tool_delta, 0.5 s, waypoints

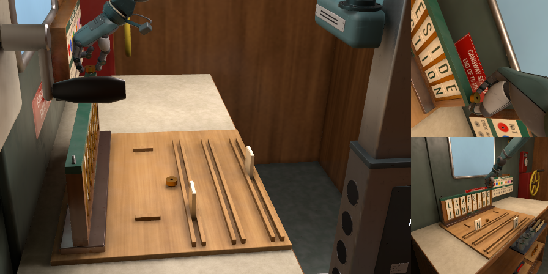R -274 389 1193, -16 94 29, -90 -2 -45, 14, tips 15 26 125, 16 67 126, 6 44 73. Base. Camera 597, 1 43 90, 100 -3 0

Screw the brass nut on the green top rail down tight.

R502499500489474476486t501508498i500492499m500500500
